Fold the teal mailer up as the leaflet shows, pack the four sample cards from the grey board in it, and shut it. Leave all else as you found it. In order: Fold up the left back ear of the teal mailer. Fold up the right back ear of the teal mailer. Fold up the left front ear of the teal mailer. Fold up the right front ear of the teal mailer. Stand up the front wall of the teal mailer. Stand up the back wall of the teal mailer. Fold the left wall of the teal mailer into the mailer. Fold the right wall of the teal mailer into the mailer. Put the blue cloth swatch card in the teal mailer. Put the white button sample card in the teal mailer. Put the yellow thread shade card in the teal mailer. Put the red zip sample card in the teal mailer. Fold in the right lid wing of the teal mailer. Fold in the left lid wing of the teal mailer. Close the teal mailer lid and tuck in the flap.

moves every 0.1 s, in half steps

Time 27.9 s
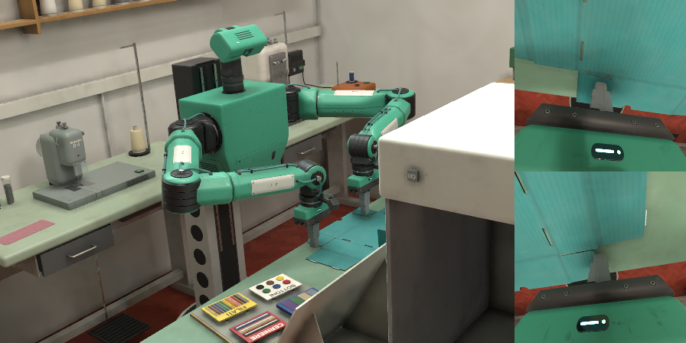C519 R523710697499600499433499426000e437648661 L567710746501600500433501426000e611645827

hold
L496520499
hold
hold
R509490511504500496500
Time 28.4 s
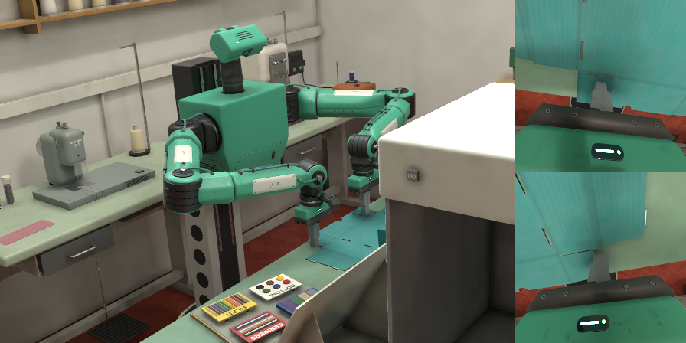C519 R523710697499600498433498426000e439648661 L567710746501600501433501426000e611645827

R506478508
R509466511
R514460517
R521456524
R529458531503498497500
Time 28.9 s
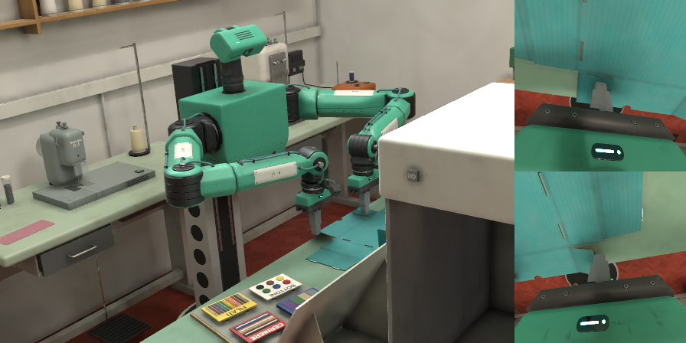C519 R525700700499600499433499426000e440644661 L567710746501600500433501426000e611645827

R537468539503486497500
R543480545503470497500
R543496548501464499500
R543510548501462499500e557502511
R539524546501462499500e555508512
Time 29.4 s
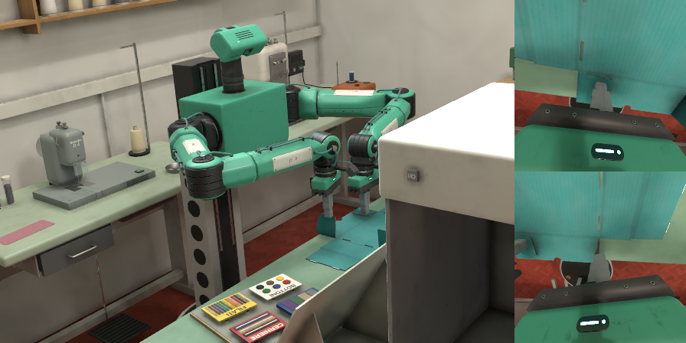C519 R536694711501600500456501410000e454641664 L567710746501600499433500426000e611645827

R531538539500462500500e550514512
R523546531499462501500
R516550524500462503500
R509554517499462504500
R507544513499464501500 L497516500
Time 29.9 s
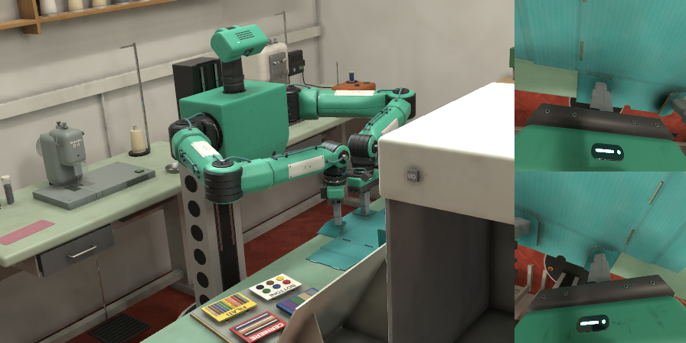C519 R542705719500600500490500401000e464646667 L567710746500600500433500426000e611645827

R507530510500464500500 L497496500
R503518506500464500500 L497474497500502500540
R497490509499464499500 L503470480500514500540
R492470517499464499500 L508482463500526500540
R480470526500466500500 L510492456500532500540
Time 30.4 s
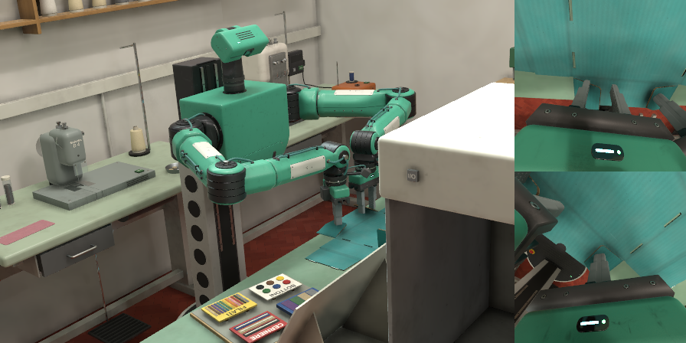C519 R542704721500600500524500403000e466646667 L568706740500600500424500435050e610643823

R468482533500468500500 L511494455499532499540e488496463
R459492536500470500500 L511496455499532499540e488496466
R458494534500470500500 L511496455499532499530e487500465
R461494526500470500500 L511498457500532500500e487504468
R462492516500470500500 L511504460500532500500e487504468
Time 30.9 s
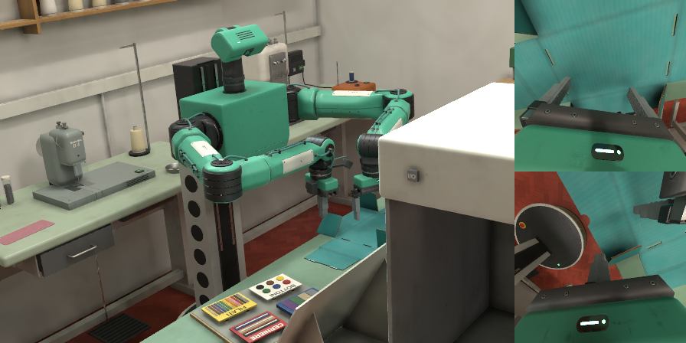C519 R531702729500600500552500414000e463645666 L572705727500600501407500462110e607642814

R463492500500470500500 L512518465499532499500
R463490486500470500500 L512526473499530499500
R463490475500470500500 L508528486499518499500
R469490466500472500500 L503522497499506499500
R494492466500482500500 L499520501
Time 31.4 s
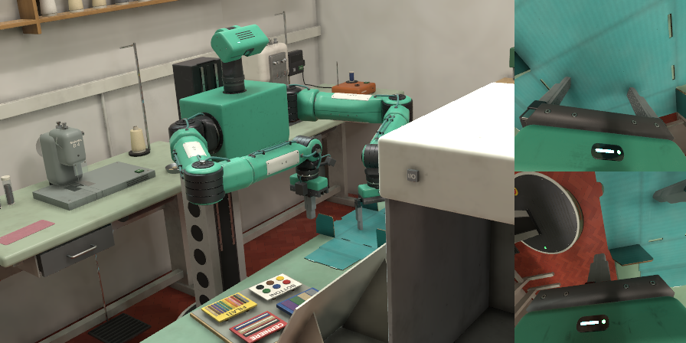C519 R523700723500600501573500432000e452644663 L574712722500600500402500479110e604646809

R522490469e500492500 L500518503
R535476470499500501500e511482503 L500518503e499508499
R538464467e516480504
R546468459e516482504
R553478451e520488505
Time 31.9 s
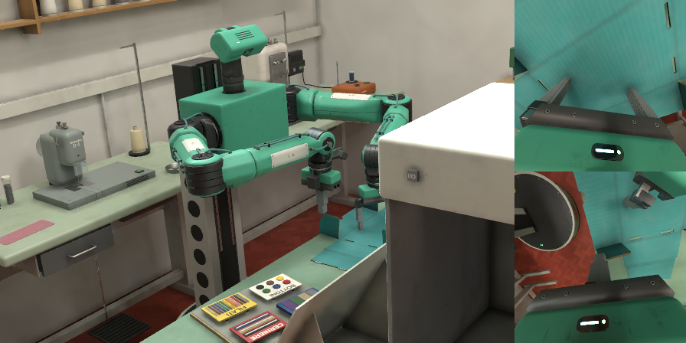C519 R532691714499600501574501433000e454639664 L575712722501600500402501479110e604646809

R558494447
R556512446
R550534449
R541550459 L497510503
R522550477 L496472504
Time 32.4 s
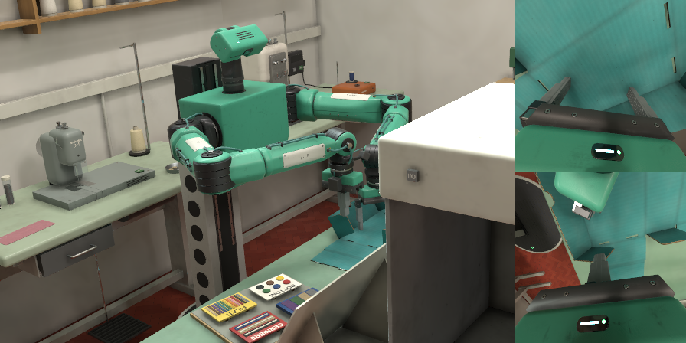C519 R547690701501600500574499432000e459639665 L574711722500600500402500479110e604646809

R501544496500500503500 L494426506
L492394509e501446504
R487538510 L480394517e501446507
L456430539e506462517
L438476557e510486524
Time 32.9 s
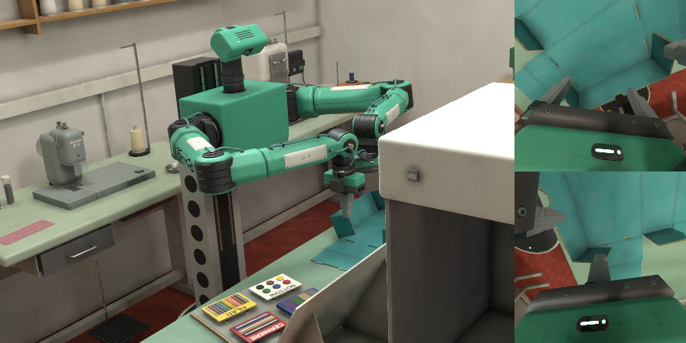C519 R547691701502600499573498432000e460639665 L567689729501600499402501479110e606634812

L448530550501500501500e509514517
L468570530e504538504
L490590507e503550500
L507590493e500546494
L518562481
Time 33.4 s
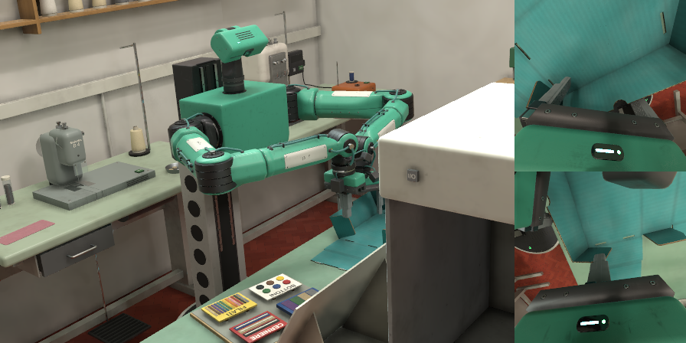C519 R547691701502600499574498432000e460639665 L563709733500600500402500479110e607643814

L524532476
L520522483
R490532507504500504540 L508524491
R494500503503500503540 L504520496
R503468494503498503540
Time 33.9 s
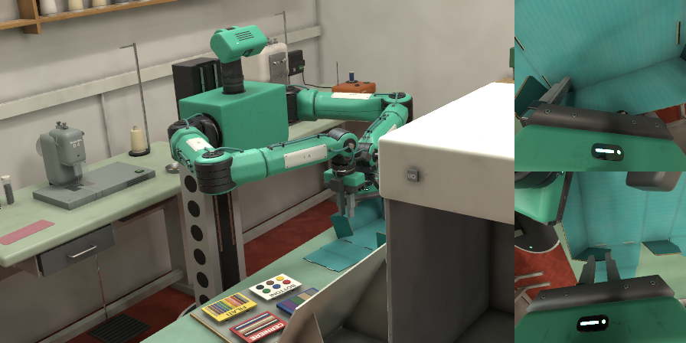C519 R547689701501600500574499432032e460639665 L566712730502600500402502480110e606645813

R531466471503500503540e523478508
R560480447501500501540
R572498439500500500540
R572504436
R567512437
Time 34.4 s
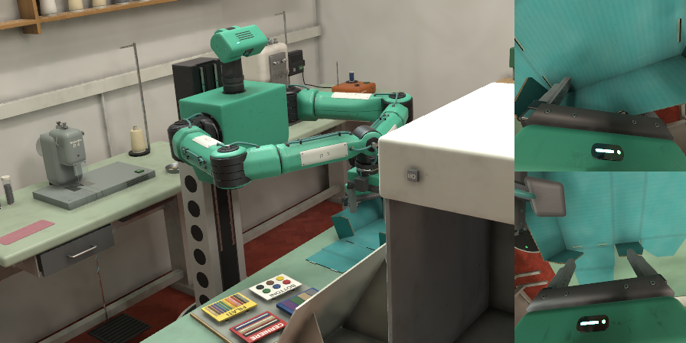C519 R564686686500600501574500432100e470637669 L566712730503600501402503480110e606645812

R560528444
R538558464e538524515
R515578487e514532506
R503554497
R500518500
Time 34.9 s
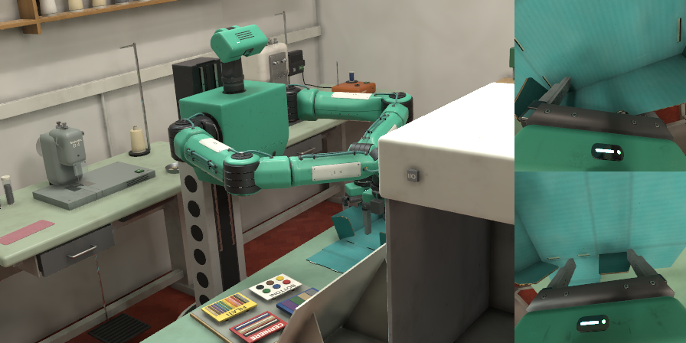C519 R571699679501600501574500432100e477643672 L566712730503600501402503480110e606645812

hold
hold
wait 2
R503502500
hold
hold
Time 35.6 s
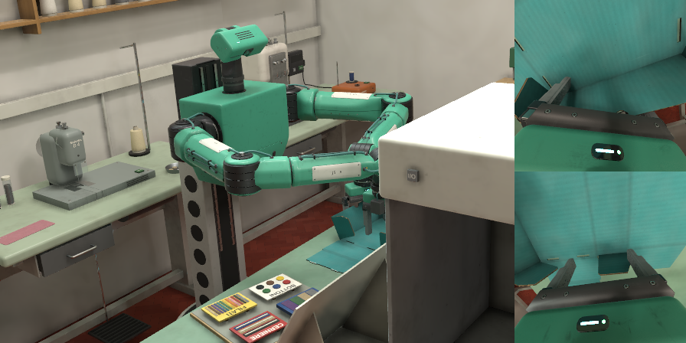C519 R571699679501600500574500432100e477643672 L566712730503600501402503480110e606645812

hold
R493502487499508501500
R486500480500514503500
R477484497500510503500
R472466520
